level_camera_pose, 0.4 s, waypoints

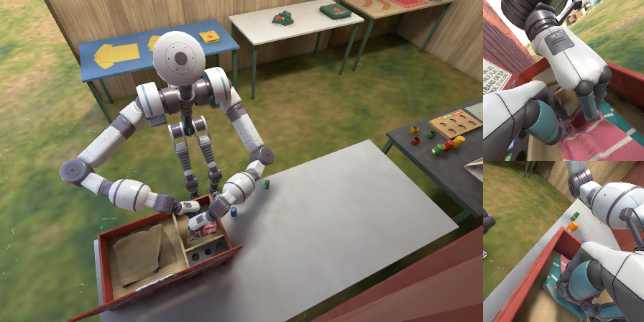R -267 1315 632, 2 99 -12, 93 2 37, 0, tips 20 49 154, 30 62 155, 5 64 156. L -231 1317 558, -6 100 -1, 93 6 36, 0, tips 22 -49 152, 30 -70 154, 6 -70 154. Base. Camera 1369, 0 78 62, 100 0 0
R433829408502599488593502537000t500500500i500500500m500500500 L442829389494600499593506536000t500500500i500500500m500500500 B500500500

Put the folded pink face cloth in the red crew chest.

R430830406502599488593502537000t504521493i500488495m501493497 L439831388494600499593506536000t500487496i499509497m500504498
